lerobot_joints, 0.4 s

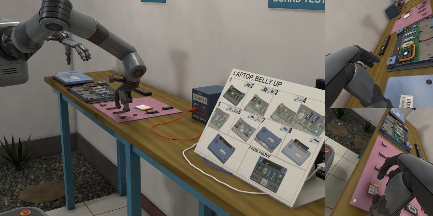R joints 34 117 -57 118 149 -49 -84, 387 -392 34, -1 1 -100, 33 94 1, 20, tips 18 21 108, 26 71 109, 6 44 75, -13 40 67. L joints 30 70 -14 91 115 -71 -53, 590 319 124, 11 -24 -97, -38 89 -26, 96, tips 17 13 122, 29 -106 123, 6 -107 125, -18 -107 121. Torso joints 568. Base. Camera -518 -1682 490, 63 73 -27, 76 -65 0
{"right_j1.pos": 34.0, "right_j2.pos": 117.3, "right_j3.pos": -57.2, "right_j4.pos": 117.9, "right_j5.pos": 148.9, "right_j6.pos": -48.6, "right_j7.pos": -83.9, "right_grip.pos": 21, "right_thumb_x.pos": 17.6, "right_thumb_y.pos": 21.2, "right_thumb_z.pos": 107.5, "right_index_x.pos": 26.2, "right_index_y.pos": 71.1, "right_index_z.pos": 108.7, "right_middle_x.pos": 5.6, "right_middle_y.pos": 43.8, "right_middle_z.pos": 74.7, "right_ring_x.pos": -13.1, "right_ring_y.pos": 40.4, "right_ring_z.pos": 66.5, "left_j1.pos": 30.0, "left_j2.pos": 70.5, "left_j3.pos": -14.4, "left_j4.pos": 91.2, "left_j5.pos": 115.3, "left_j6.pos": -71.4, "left_j7.pos": -53.1, "left_grip.pos": 100, "left_thumb_x.pos": 16.9, "left_thumb_y.pos": 12.7, "left_thumb_z.pos": 122.0, "left_index_x.pos": 29.1, "left_index_y.pos": -106.0, "left_index_z.pos": 123.5, "left_middle_x.pos": 5.6, "left_middle_y.pos": -106.9, "left_middle_z.pos": 124.6, "left_ring_x.pos": -18.0, "left_ring_y.pos": -107.0, "left_ring_z.pos": 121.0, "t1.pos": 567.6, "forward.pos": 0.0, "left.pos": 0.0, "turn_left.pos": 0.0}

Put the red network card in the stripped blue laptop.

{"right_j1.pos": 33.5, "right_j2.pos": 116.5, "right_j3.pos": -57.6, "right_j4.pos": 117.6, "right_j5.pos": 148.2, "right_j6.pos": -48.0, "right_j7.pos": -84.1, "right_grip.pos": 21, "right_thumb_x.pos": 17.4, "right_thumb_y.pos": 21.3, "right_thumb_z.pos": 107.3, "right_index_x.pos": 26.1, "right_index_y.pos": 71.1, "right_index_z.pos": 108.6, "right_middle_x.pos": 5.6, "right_middle_y.pos": 43.8, "right_middle_z.pos": 74.3, "right_ring_x.pos": -13.1, "right_ring_y.pos": 40.0, "right_ring_z.pos": 66.8, "left_j1.pos": 30.1, "left_j2.pos": 70.5, "left_j3.pos": -14.4, "left_j4.pos": 91.2, "left_j5.pos": 115.3, "left_j6.pos": -71.3, "left_j7.pos": -53.1, "left_grip.pos": 100, "left_thumb_x.pos": 16.9, "left_thumb_y.pos": 12.7, "left_thumb_z.pos": 122.0, "left_index_x.pos": 29.1, "left_index_y.pos": -106.0, "left_index_z.pos": 123.5, "left_middle_x.pos": 5.6, "left_middle_y.pos": -106.9, "left_middle_z.pos": 124.6, "left_ring_x.pos": -18.0, "left_ring_y.pos": -107.0, "left_ring_z.pos": 121.0, "t1.pos": 567.6, "forward.pos": 0.0, "left.pos": 0.0, "turn_left.pos": 0.0}
